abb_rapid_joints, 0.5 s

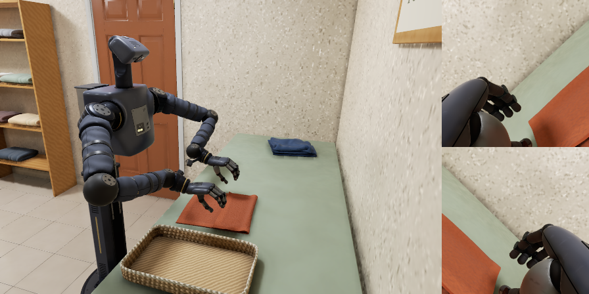R joints 55 51 -97 126 -22 -69 92, 503 -138 95, 54 2 -84, 82 20 54, 40, tips 15 19 124, 21 74 125, 4 74 125, -13 74 121, -27 76 109. L joints 62 44 -107 125 -20 -80 97, 495 115 94, 55 1 -84, -83 15 -54, 40, tips 15 -19 124, 21 -74 125, 4 -74 125, -12 -75 122, -27 -77 109. Torso joints 719. Base. Camera 783 -1121 691, -25 91 -33, 96 27 2
T_ROB_R: MoveAbsJ [54.9,51.0,-97.4,125.6,-22.4,-69.4,92.0], vmax, fine, tool0;
T_ROB_R: g_MoveTo 39.7;
T_ROB_R: Set_thumb [15.4,19.5,124.5];
T_ROB_R: Set_index [21.2,74.5,125.0];
T_ROB_R: Set_middle [4.1,74.0,124.8];
T_ROB_R: Set_ring [-12.7,74.3,121.5];
T_ROB_R: Set_little [-27.3,76.4,109.5];
T_ROB_L: MoveAbsJ [62.0,43.8,-106.8,125.5,-20.4,-80.4,97.4], vmax, fine, tool0;
T_ROB_L: g_MoveTo 39.9;
T_ROB_L: Set_thumb [15.3,-19.4,124.4];
T_ROB_L: Set_index [20.8,-74.3,125.0];
T_ROB_L: Set_middle [3.9,-74.3,125.0];
T_ROB_L: Set_ring [-12.3,-74.9,121.9];
T_ROB_L: Set_little [-27.5,-76.6,109.3];
Set_torso [719.2];
Set_base [0.0,0.0,0.0];

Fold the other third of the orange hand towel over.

T_ROB_R: MoveAbsJ [58.0,53.9,-97.2,133.1,-5.8,-70.1,84.1], vmax, fine, tool0;
T_ROB_R: Set_thumb [15.3,19.0,124.3];
T_ROB_R: Set_index [21.2,74.4,125.0];
T_ROB_R: Set_middle [4.1,73.8,124.8];
T_ROB_R: Set_ring [-12.6,74.4,121.5];
T_ROB_R: Set_little [-27.7,75.7,109.4];
T_ROB_L: MoveAbsJ [64.8,46.2,-106.0,133.4,-5.5,-80.6,92.4], vmax, fine, tool0;
T_ROB_L: g_MoveTo 39.6;
T_ROB_L: Set_thumb [15.3,-18.9,124.6];
T_ROB_L: Set_index [20.8,-74.4,125.2];
T_ROB_L: Set_middle [4.2,-74.5,124.8];
T_ROB_L: Set_ring [-12.3,-74.9,121.8];
T_ROB_L: Set_little [-27.5,-76.8,109.3];
Set_base [-0.1,0.0,0.0];
